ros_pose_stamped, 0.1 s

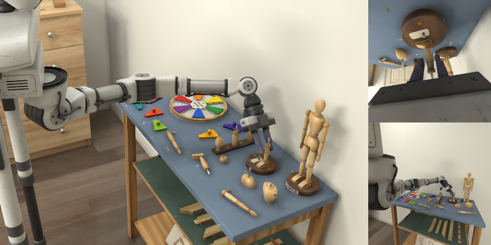R 940 -13 80, 18 -62 -76, 96 28 0, 28. Base. Camera 360 -1217 993, 20 82 -53, 98 -21 4
pose: {position: {x: 0.9398, y: -0.0128, z: 0.0801}, orientation: {x: 0.564, y: 0.751, z: -0.206, w: 0.274}}
gripper: {position: 0.0281}
base: {forward: 0.0000, left: 0.0000, turn_left: 0.000}

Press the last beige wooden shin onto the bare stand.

pose: {position: {x: 0.9369, y: -0.0033, z: 0.0916}, orientation: {x: 0.564, y: 0.751, z: -0.206, w: 0.274}}
